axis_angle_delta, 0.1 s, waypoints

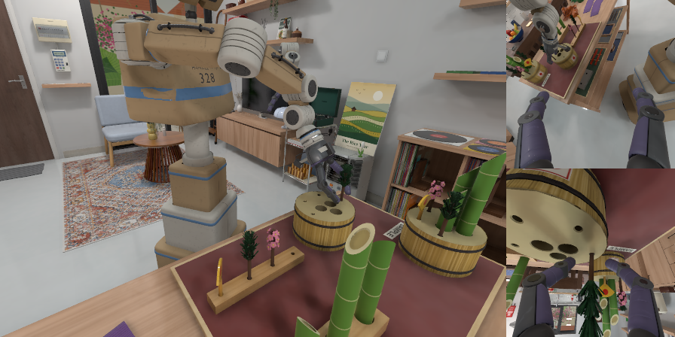R 565 -218 117, 58 -28 -76, 43 90 0, 46, tips 0 -32 146, 0 31 147. L 331 143 287, 11 -75 -65, -93 15 -33, 126, tips 0 75 146, 0 -74 147. Base. Camera 525 -825 421, -30 87 -39, 95 33 2

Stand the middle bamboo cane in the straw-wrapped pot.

right position: -1.6 0.0 0.5; gripper: 4.6; thumb: 0.0 0.0 0.0; index: 0.0 0.0 0.0
left position: 0.0 0.0 0.0; rotation: 0.66 -0.75 0.09 0.1
base: 0.0 0.1 0.0
